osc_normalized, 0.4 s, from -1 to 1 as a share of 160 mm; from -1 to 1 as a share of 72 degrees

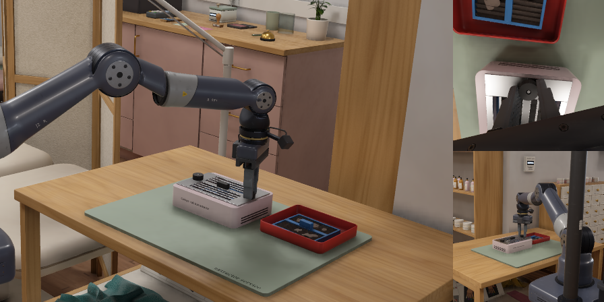R 690 -205 79, 0 -1 -100, -87 -49 0, 25. Camera -476 -1352 688, 65 69 -30, 74 -67 6

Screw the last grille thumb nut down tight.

[0.002, -0.001, -0.001, 0.004, 0.004, -0.668, 1.00]
